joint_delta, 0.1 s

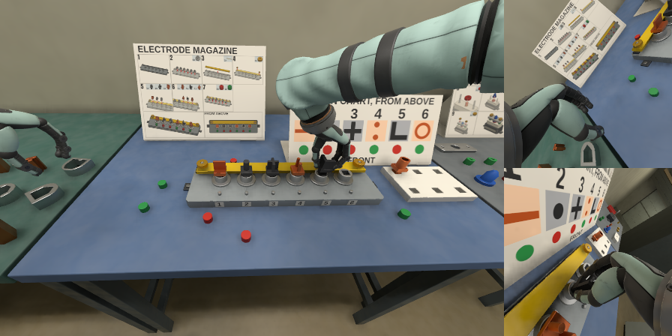R joints 150 43 -132 80 153 -114 170, 618 -200 74, -5 1 -100, 2 -100 -1, 23, tips 13 22 104, 18 57 105, 3 57 105. L joints 114 105 -70 111 120 -80 47, 563 342 137, 0 0 -100, -98 21 0, 35, tips 13 -15 105, 17 -63 106, 4 -63 105. Torso joints 74. Base. Head -3 18. Camera 293 -4 344, 76 -5 -65, -5 -100 2

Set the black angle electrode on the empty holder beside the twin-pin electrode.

R489480494480515483497485t501517496i500490498m500492497 Lt500501500m500499500 B500500500
